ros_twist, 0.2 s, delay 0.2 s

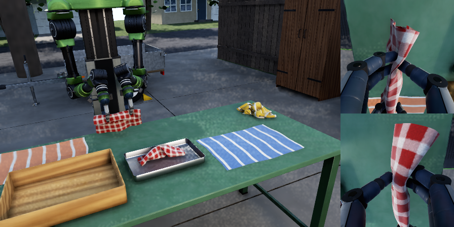R 483 -84 128, 9 0 -100, -100 -3 -9, 10, tips 0 -14 145, 12 13 146, -12 14 146. L 479 47 139, 9 0 -100, 100 3 9, 0, tips 0 6 143, 12 -8 145, -12 -9 145. Base. Camera 1799 -196 673, -87 31 -39, 36 93 -5

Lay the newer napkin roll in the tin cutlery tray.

right_twist: {linear: {x: 0.000, y: 0.000, z: 0.000}, angular: {x: 0.00, y: 0.00, z: 0.00}}
right_gripper: {position: 0.000}
right_thumb: {thumb_x: 0.000, thumb_y: 0.000, thumb_z: 0.000}
right_index: {index_x: 0.000, index_y: 0.000, index_z: 0.000}
right_middle: {middle_x: 0.000, middle_y: 0.000, middle_z: 0.000}
left_twist: {linear: {x: 0.000, y: 0.000, z: 0.000}, angular: {x: 0.00, y: 0.00, z: 0.00}}
left_gripper: {position: 0.000}
left_thumb: {thumb_x: 0.000, thumb_y: 0.000, thumb_z: 0.000}
left_index: {index_x: 0.000, index_y: 0.000, index_z: 0.000}
left_middle: {middle_x: 0.000, middle_y: 0.000, middle_z: 0.000}
cmd_vel: {linear: {x: 0.036, y: 0.019}, angular: {z: 0.00}}
